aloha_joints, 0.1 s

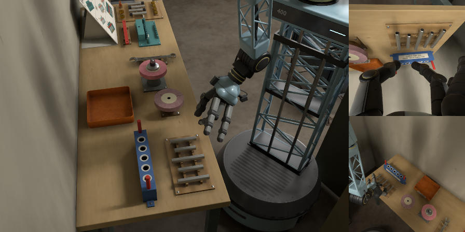R joints -1 56 -4 143 14 -58 -63, 550 -96 1013, 59 -27 -76, 57 80 16, 27, tips 0 -29 175, 30 124 157, 0 22 177, -30 124 158. Torso joints 790. Camera 1247 427 1884, -51 -48 -71, -68 73 -1
[-0.017, 0.984, -0.076, 2.501, 0.247, -1.017, -1.101, 0.18, 0.000, -0.029, 0.175, 0.030, 0.124, 0.157, 0.000, 0.022, 0.177, -0.030, 0.124, 0.158, 0.790]

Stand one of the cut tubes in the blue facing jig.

[-0.017, 1.046, -0.066, 2.489, 0.270, -1.095, -1.070, 0.03, 0.000, -0.022, 0.174, 0.030, 0.122, 0.159, 0.000, 0.013, 0.174, -0.030, 0.123, 0.159, 0.791]
